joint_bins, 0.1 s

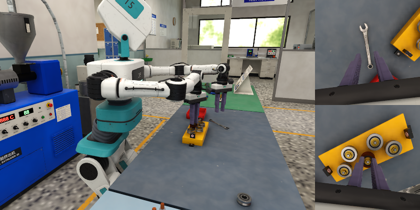R joints 87 -9 -86 70 -94 94 -59, 427 120 76, 0 0 -100, -67 -74 0, 19. L joints 88 38 -80 66 -95 97 -26, 578 300 100, 0 0 -100, -80 -60 0, 34. Torso joints 308. Base. Camera 450 -1001 497, -20 94 -28, 98 20 0

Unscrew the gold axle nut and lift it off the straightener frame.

128 128 128 128 128 128 170 38 128 128 128 128 128 128 128 69 128 128 128 128
